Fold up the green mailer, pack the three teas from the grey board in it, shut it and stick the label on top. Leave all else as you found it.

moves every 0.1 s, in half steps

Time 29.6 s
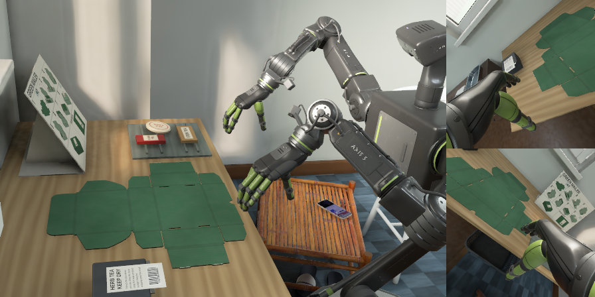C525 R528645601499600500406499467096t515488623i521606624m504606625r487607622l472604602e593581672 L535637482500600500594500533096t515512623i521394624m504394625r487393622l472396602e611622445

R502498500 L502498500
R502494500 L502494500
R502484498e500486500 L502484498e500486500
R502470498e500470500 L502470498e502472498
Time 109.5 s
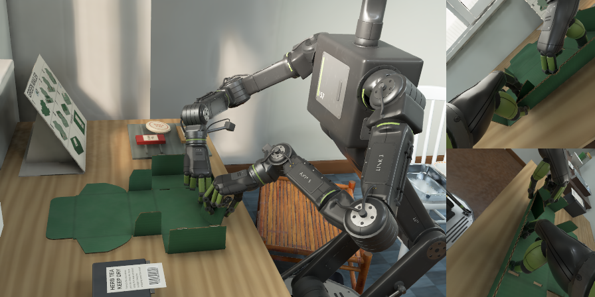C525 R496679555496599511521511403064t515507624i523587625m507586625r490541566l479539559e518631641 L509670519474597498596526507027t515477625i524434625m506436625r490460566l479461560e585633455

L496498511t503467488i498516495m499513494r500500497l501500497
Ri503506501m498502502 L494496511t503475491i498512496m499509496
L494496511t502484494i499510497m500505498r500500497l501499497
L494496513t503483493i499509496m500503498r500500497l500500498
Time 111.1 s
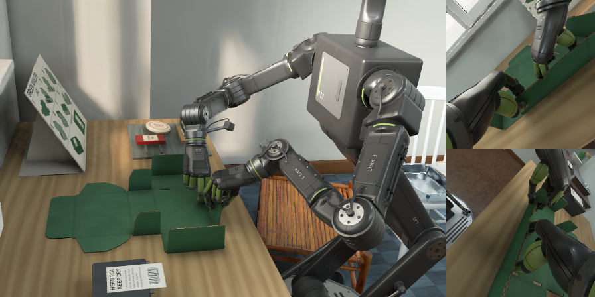C525 R495678555496599511520511403064t515507624i524587626m506586625r490541566l479539559e518631641 L508670524474597498596526507009t515466624i523442625m506443625r490458558l478459552e581636459

L498456500t501500500i500499500m500501499r500500499l500499499
L498444498t501501500i500497500m500498499
L498448498t501503500i500495500m500496500
Ri501505499 L497462495500504500500t500511500i500487500m500487501r500500502l500500501
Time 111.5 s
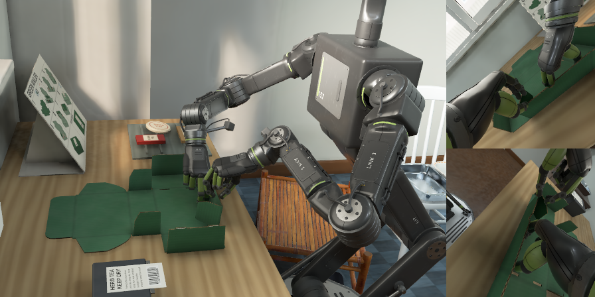C525 R496678555496599511520511403064t515507624i524587626m506586625r490541566l479539559e518631641 L508660524474597498596526507013t516468624i523439625m506441624r490458557l478458551e578633458

L497476493500506498500t499511500m500486501r500501504l501502505
Rm501504501 L498484487498514498500l501501503
Ri500505500m501504501 L497488481499522496500i500497500r501503504l501502505
Ri500504501 L497490473499530494500m500498500r500502503l501501504
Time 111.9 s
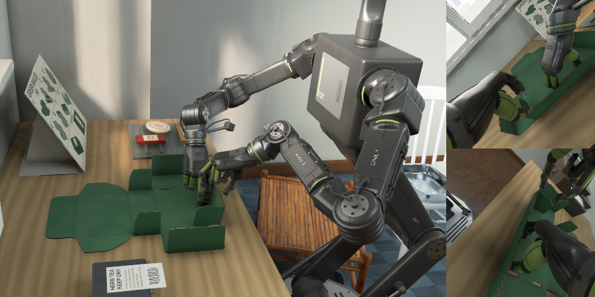C525 R496679555496599511520511403064t515507624i524587625m506586625r490541566l479539559e518631641 L508656522476597500597524497036t515479624i523428625m506428625r490460561l478460555e579628453

L497492469499534494500t500501500i500499500r500501503
L495492469499536494500l500500502e530440459
L495494469499536494500r500499502
L495494469499536494500l500500501
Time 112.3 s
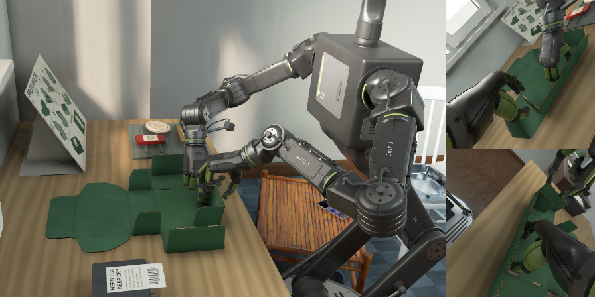C525 R496678555496599511520511403064t515507624i524586625m506586625r490541566l478539559e518631641 L507654515481598505594520471038t515480624i523427625m506427625r490461564l479461559e585616445

L495496469499536494500
Ri500504501m501504502 L494496466499536494500r500499501
L493498468499536494500
L493498468499536496500
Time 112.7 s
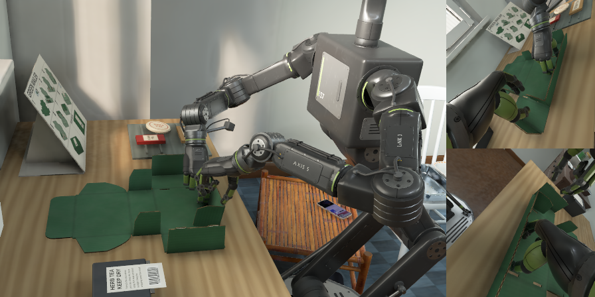C525 R496678555496599511520511403063t515507624i524586626m506586625r490541566l479539559e518631641 L506654509487599508583515447038t515480624i523427625m506427625r490460566l479461559e589607441

L493500470499536496500
L492500468497536495500
L489502470497534495500
Rm502505501 L487504469496536497500
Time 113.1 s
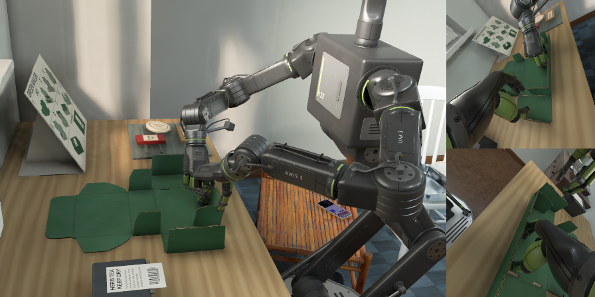C525 R496678555496599511521511403063t515507624i524586626m506585626r490541566l479539559e518631641 L505654502492599509567512427038t515480624i523427625m506427625r490460566l479461559e587605440

L487508471496536497500
L485510471496536497500
L485512469496536497500
Rm501505500 L485512469496536499500
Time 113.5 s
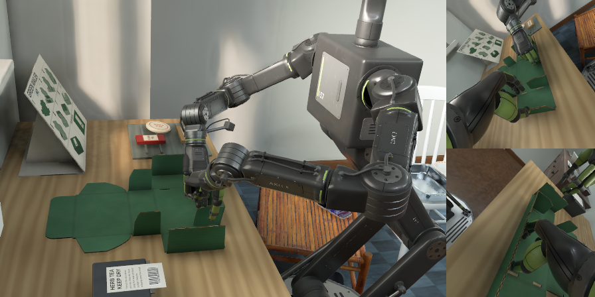C525 R496678555496599511520511403063t515507624i524586626m507586626r490541566l479539559e518631641 L502656496496600508548509413038t515480624i523427625m506427625r490460566l479461559e582607443

Ri499505499 L483512469496536499500
L488510477498526500500
L494504491
L498500498498502500500
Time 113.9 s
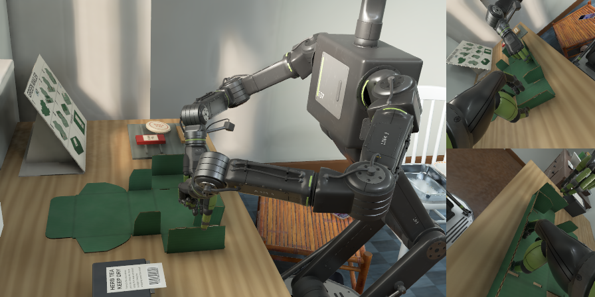C525 R496679555496599511521511403064t515507624i524586625m507587624r490541566l479539559e518631641 L499658490498600508528508404038t515480624i523427625m506427625r490460566l479461559e576609445

Ri499504501
Rm500504502
hold
hold
L502498502
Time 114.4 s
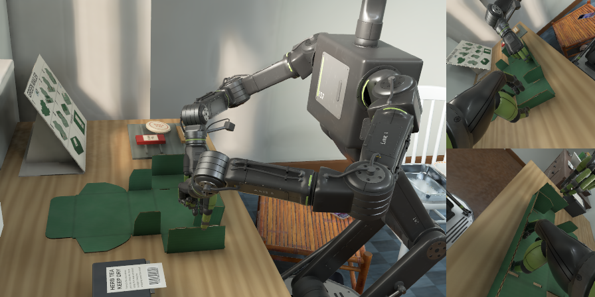C525 R496678555496599511521511403064t515507624i523586625m506586625r490541566l479539559e518631641 L499658490498600507528507404038t515480624i523427625m506427625r490460566l479461559e576608446

hold
hold
L500504500t500499500
Ri500505501 L499526504t500496500i500504500m500504500e495506503
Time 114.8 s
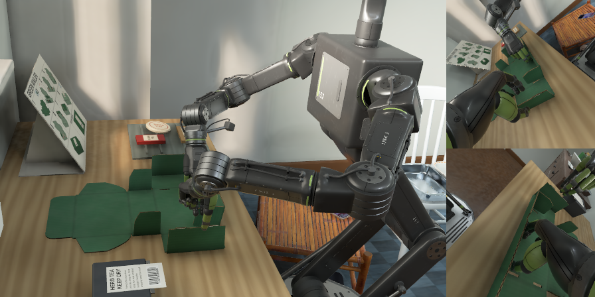C525 R496678555496599511521511403064t515507624i523586625m506586625r490541566l479539559e518631641 L500658490498600507528507404038t515480624i523427625m506427625r490460566l479461559e576608445

L497548508500502500500e493512507
L497554508t500496500
L497548504t500497500i500504500m500504500
L500528502t500497500
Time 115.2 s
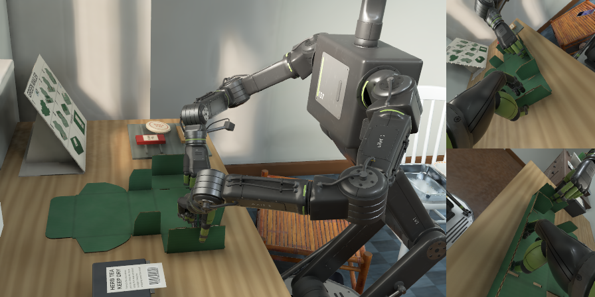C525 R496678555496599510521511403064t515507624i523586626m506586625r490541566l479539559e518631641 L499670491498600507527507404028t515475624i523432625m506432625r490460566l479461559e575612447

Ri501505500 L500508500t500497500i500504500m500504500
Lt500497500i500504500m500504500
Lt500496500
Li500504500m500504500
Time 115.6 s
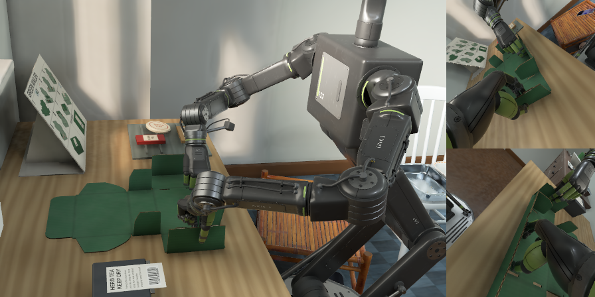C525 R496678555496599511521511403064t515507624i524586626m507586625r490541566l479539559e518631641 L499670491498600507527507404019t515471624i523437625m506437625r490460566l479461559e575612447

Rm500503501 Lt500502500i500504500m500504500
Li500504500
Li500504500m500504500
Li500504500m500504500
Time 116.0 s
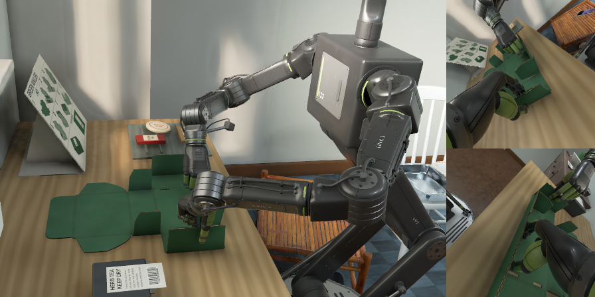C525 R496678555496599510521511403064t515507624i524586626m507586625r490541566l479539559e518631641 L499670491498600507527507404017t515473624i523441625m506441625r490460566l479461559e575612447

Li500504500
Ri501505499 Li500504500m500504500
Li500504500m500504500
Li500505500m500504500
